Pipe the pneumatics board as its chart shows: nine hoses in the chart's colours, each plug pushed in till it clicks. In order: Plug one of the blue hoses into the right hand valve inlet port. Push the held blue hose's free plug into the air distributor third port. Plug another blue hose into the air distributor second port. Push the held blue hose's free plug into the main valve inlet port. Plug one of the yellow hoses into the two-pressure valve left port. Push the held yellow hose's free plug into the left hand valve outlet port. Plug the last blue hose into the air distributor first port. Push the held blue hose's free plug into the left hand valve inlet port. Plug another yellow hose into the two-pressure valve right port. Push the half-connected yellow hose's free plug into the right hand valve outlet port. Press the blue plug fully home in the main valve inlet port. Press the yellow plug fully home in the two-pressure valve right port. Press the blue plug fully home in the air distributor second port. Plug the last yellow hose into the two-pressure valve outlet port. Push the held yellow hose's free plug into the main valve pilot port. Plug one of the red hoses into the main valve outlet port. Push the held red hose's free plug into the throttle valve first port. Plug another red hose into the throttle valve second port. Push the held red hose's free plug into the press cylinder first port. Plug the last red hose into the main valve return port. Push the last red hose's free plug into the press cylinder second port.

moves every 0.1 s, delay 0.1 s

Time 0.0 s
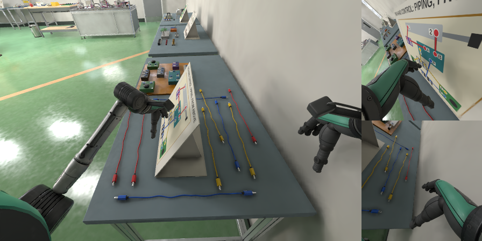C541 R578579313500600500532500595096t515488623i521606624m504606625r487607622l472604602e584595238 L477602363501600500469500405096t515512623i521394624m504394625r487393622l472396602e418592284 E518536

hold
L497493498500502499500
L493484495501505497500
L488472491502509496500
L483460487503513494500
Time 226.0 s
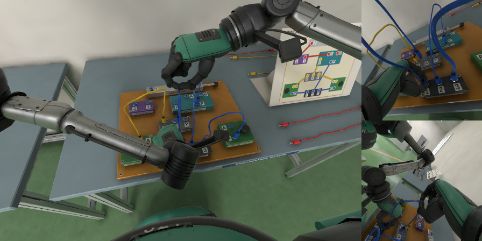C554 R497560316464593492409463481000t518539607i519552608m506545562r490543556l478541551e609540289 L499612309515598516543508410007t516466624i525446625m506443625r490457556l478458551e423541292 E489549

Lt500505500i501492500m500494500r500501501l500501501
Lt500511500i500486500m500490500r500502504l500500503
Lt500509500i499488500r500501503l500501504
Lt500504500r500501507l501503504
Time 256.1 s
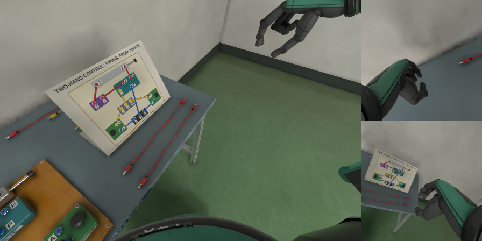C551 R554548348471595506434475570031t515524624i524570626m506570625r490540566l479539559e625523258 L313614308501600500593500462006t518468606i518438608m506457574r490460566l479461560e372540223 E489549

B520465449
B521462446
B519466451
B514476464
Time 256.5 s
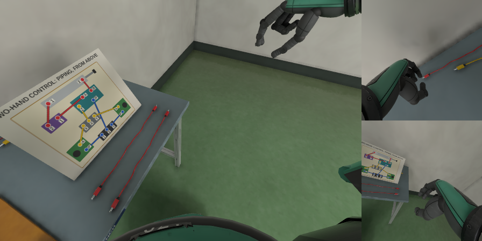C551 R554549348470595505434475571031t515524624i524570626m506570625r490540566l479539559e621523256 L312613307500600500593500462006t518468606i518438608m506457574r490460566l479461560e369539218 E489549

B507489482
B506497491
B514498489
B524496484
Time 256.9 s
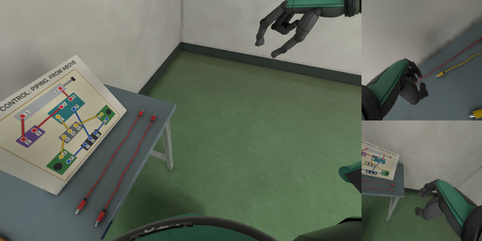C551 R554548349470595506434475570031t515524624i524570626m506570625r490540566l479539559e624523258 L312613308500600500593500462006t518468606i518438608m506457574r490460566l479461560e371540224 E489549

B529494480
B530494479
B526495482
B517497488
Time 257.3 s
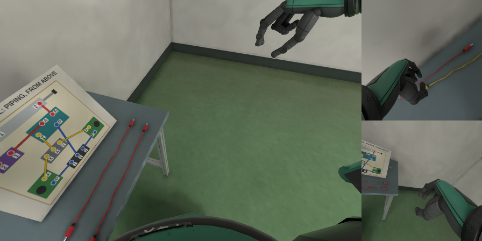C551 R554549348470595505434475571031t515524624i524570626m506570625r490540566l479539559e623523254 L312613307500600499593500462006t518468606i518438608m506457574r490460566l479461560e370539219 E489549

hold
B501500499
B501500499
B503500498
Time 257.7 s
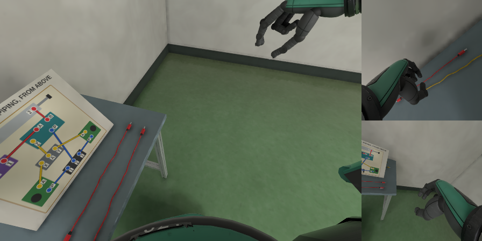C551 R554548348470595506434475570031t515524624i524570626m506570625r490540566l479539559e625523257 L312613308500600500593500462006t518468606i518438608m506457574r490460566l479461560e371540225 E489549

B504500498
B505499497
B505499496
B505499496
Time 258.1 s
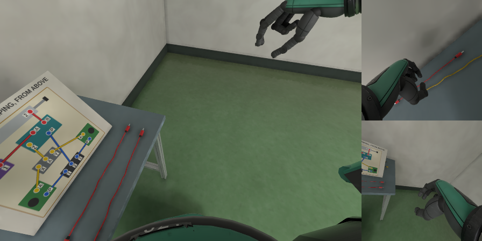C551 R554548348470595506434475571031t515524624i524570626m506570625r490540566l479539559e624523256 L312613307500600500593500462006t518468606i518438608m506457574r490460566l479461560e371540223 E489549

B506499496
B507499495
B508499494
B508498494
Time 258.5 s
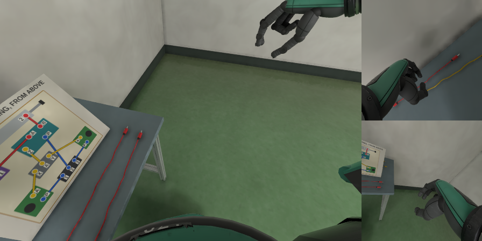C551 R554548348470595506434475570031t515524624i524570626m506570625r490540566l479539559e624523257 L312613307500600500593500462006t518468606i518438608m506457574r490460566l479461560e371540223 E489549

B509498494
B509498493
B510499493
B510499493
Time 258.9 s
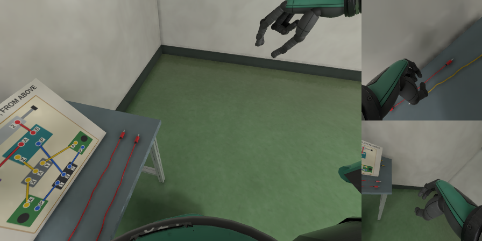C551 R554548348470595506434475571031t515524624i524570626m506570625r490540566l479539559e624523256 L312613307500600500593500462006t518468606i518438608m506457574r490460566l479461560e371540223 E489549

B510498492
B511498492
B511498493
B510498493
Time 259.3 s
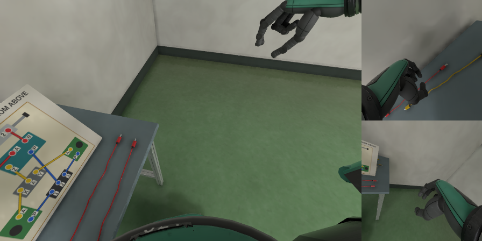C551 R554548348470595506434475570031t515524624i524570626m506570625r490540566l479539559e624523256 L312613307500600500593500462006t518468606i518438608m506457574r490460566l479461560e371540223 E489549

B510498492
B511498492
B510498493
B510499493
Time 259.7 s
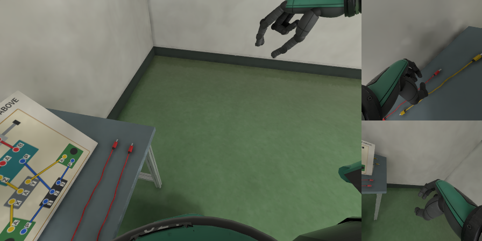C551 R554548348470595506434475570031t515524624i524570626m506570625r490540566l479539559e624523256 L312613307500600500593500462006t518468606i518438608m506457574r490460566l479461560e371540223 E489549

B509499493
B509498494
B508498494
B508499494
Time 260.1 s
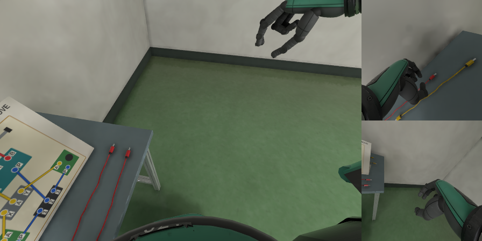C551 R554548348470595506434475570031t515524624i524570626m506570625r490540566l479539559e624523256 L312613307500600500593500462006t518468606i518438608m506457574r490460566l479461560e371540223 E489549

B507499495
B506499496
B505499496
B505499497
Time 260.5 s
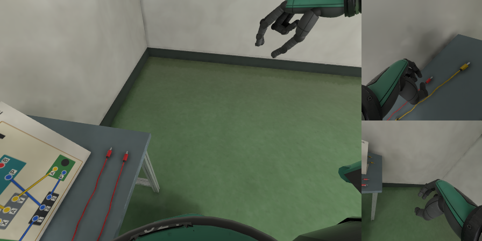C551 R554548348470595506434475571031t515524624i524570626m506570625r490540566l479539559e624523256 L312613307500600500593500462006t518468606i518438608m506457574r490460566l479461560e371540223 E489549

B504499498
B503500498
hold
hold
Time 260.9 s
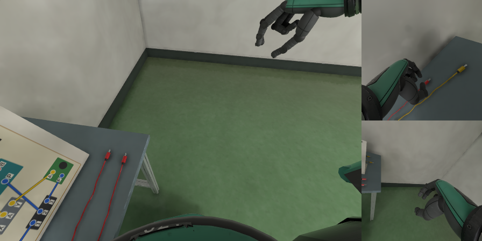C551 R554548348470595506434475571031t515524624i524570626m506570625r490540566l479539559e624523256 L312613307500600500593500462006t518468606i518438608m506457574r490460566l479461560e371540223 E489549

hold
hold
hold
hold
hold
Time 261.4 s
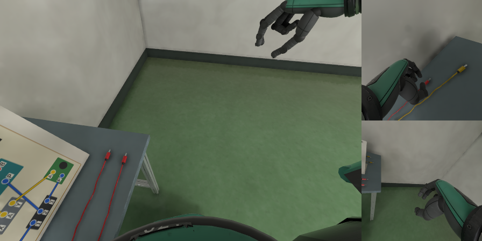C551 R554548348470595506434475570031t515524624i524570626m506570625r490540566l479539559e624523257 L312613307500600500593500462006t518468606i518438608m506457574r490460566l479461560e371540224 E489549

hold
hold
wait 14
Le499495502
hold
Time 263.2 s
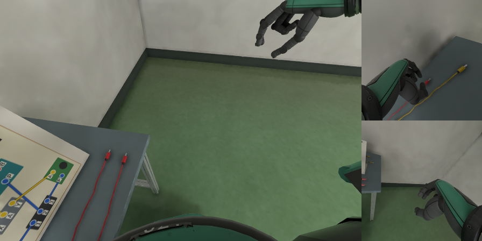C551 R554548348470595506434475571031t515524624i524570626m506570625r490540566l479539559e624523256 L312613307500600500593500462006t518468606i518438608m506457574r490460566l479461560e371540224 E489549

Le499493501
L501502499
hold
Le499495501
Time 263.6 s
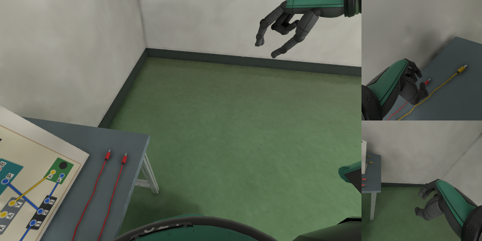C551 R554548348470595506434475571031t515524624i524570626m506570625r490540566l479539559e624523256 L312613308500600500593500462006t518468606i518438608m506457574r490460566l479461560e371537225 E489549

hold
L500499500e499493502
Le499493502
hold
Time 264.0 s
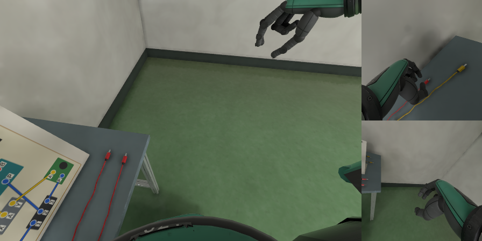C551 R554548348470595506434475570031t515524624i524570626m506570625r490540566l479539559e624523256 L312613307500600500593500462006t518468606i518438608m506457574r490460566l479461560e371535225 E489549

L501501500e499495503
L501501500500500499500e499492503
Le499491504
Le499492504
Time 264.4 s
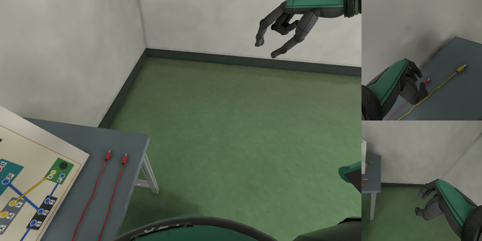C551 R554548348470595506434475571031t515524624i524570626m506570625r490540566l479539559e624523256 L312613308500600500593500462006t518468606i518438608m506457574r490460566l479461560e371532227 E489549

hold
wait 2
L500500500
hold
hold
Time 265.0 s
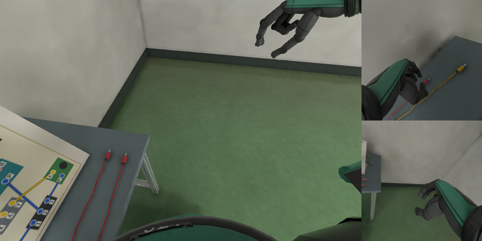C551 R554548348470595506434475571031t515524624i524570626m506570625r490540566l479539559e624523256 L312613307500600500593500462006t518468606i518438608m506457574r490460566l479461560e371530228 E489549

L497510496500502500500
L494520492500504501500
L493524490500505501500
L493522490500505500500
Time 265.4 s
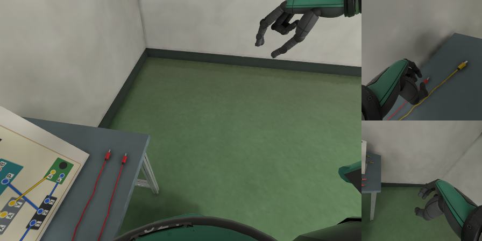C551 R554548348470595506434475571031t515524624i524570626m506570625r490540566l479539559e624523256 L311619305500600500591500459006t518468606i518438608m506457574r490460566l479461560e371531228 E489549

L496514494500503500500
hold
hold
hold
L500511498e500506504
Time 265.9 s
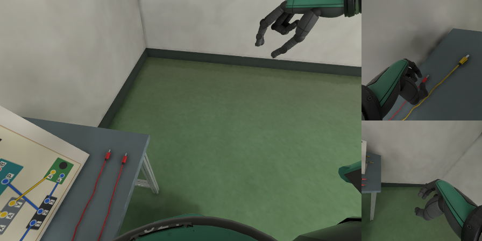C551 R554548348470595506434475571031t515524624i524570626m506570625r490540566l479539559e624523256 L309624303500600500589500455006t518468606i518438608m506457574r490460566l479461560e371532230 E489549

L501524497e501511508
L502535496e502515513
L502539497500500501500e503519516
L501534497e504519513
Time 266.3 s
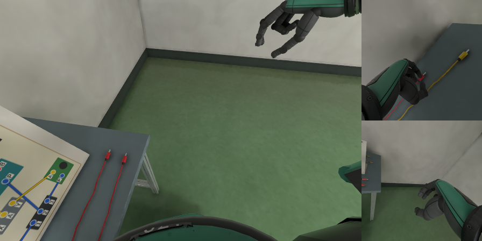C551 R554548348470595506434475570031t515524624i524570626m506570625r490540566l479539559e624523256 L310633302500600500589500455006t518468606i518438608m506457574r490460566l479461560e371537233 E489549

L501524498e503516509
L500514499e502511507
L500509500e502508504
L499504500
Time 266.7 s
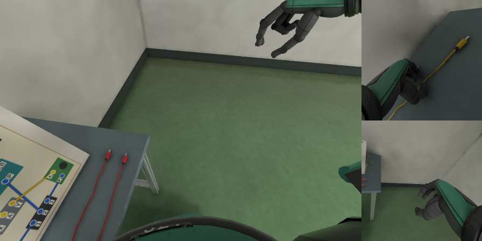C551 R554548348470595506434475571031t515524624i524570626m506570625r490540566l479539559e624523256 L311645301500600500589500455006t518468606i518438608m506457574r490460566l479461560e373543238 E489549

hold
hold
L500502500
L500503500
Li499499501
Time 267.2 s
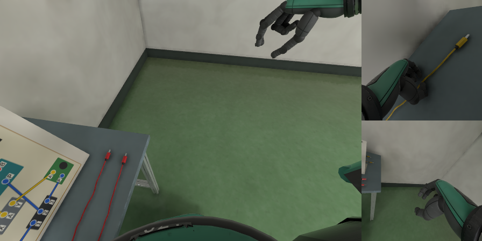C551 R554548348470595506434475571031t515524624i524570626m506570625r490540566l479539559e624523257 L310646302499600500589501455006t518468606i518438607m506457574r490460566l479461560e373545238 E489549

hold
hold
Lt500495501i500504501
hold
hold
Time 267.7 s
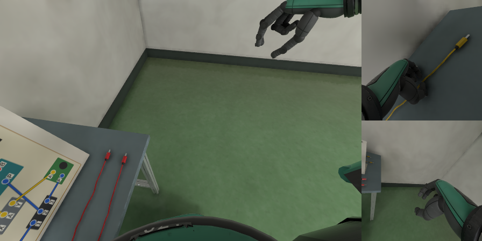C551 R554548348470595506434475570031t515524624i524570626m506570625r490540566l479539559e624523257 L310646302499600500589501455003t518466606i518439607m506457574r490460566l479461560e373545238 E489549

Lt500498500i501504501
Li501504501
Lt500499500i501504501
Lt500498500i500504500
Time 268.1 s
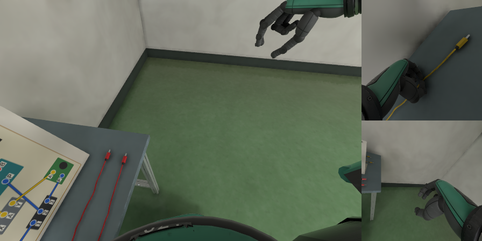C551 R554548348470595506434475570031t515524624i524570626m506570625r490540566l479539559e624523257 L310646302499600500589501455000t518463606i519444607m506457574r490460566l479461560e373545238 E489549

Lt500498500i500504500
Lt500496500i500504500
Li500504500
Lt500496500
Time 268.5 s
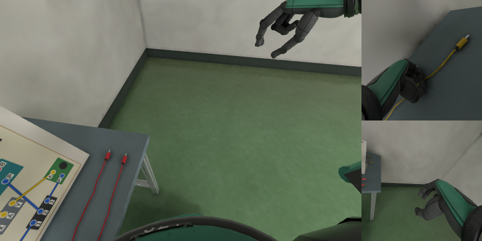C551 R554548348470595506434475570031t515524624i524570626m506570625r490540566l479539559e624523257 L310646302499600500589501455000t517461607i519447608m506457574r490460566l479461560e373545238 E489549

Lt500499499i500501500
L501503499t501496497i501504498m500500498r500500498l500500498
L501501499t501493496i501506496m500500497r500500497
L500497499m500500497l501500497
L500493500m500500497r500500497
